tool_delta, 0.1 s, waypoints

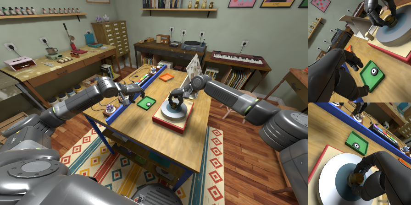R 131 449 469, 1 100 0, -76 1 65, 26, tips 15 26 124, 25 66 126, 6 68 125, -11 43 56, -22 42 51. L -100 415 483, 6 95 31, -75 25 -61, 44, tips 15 -17 124, 24 -77 125, 6 -76 125, -10 -40 66, -21 -39 60. Base. Camera 578, 0 68 74, 100 0 0

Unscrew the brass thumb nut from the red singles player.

R501500501500500578505t500498500i499502500m500502500r501500500l501500501 L500501500500500500499t500501500i500500500m500500500r500500499l500500500 B500500500
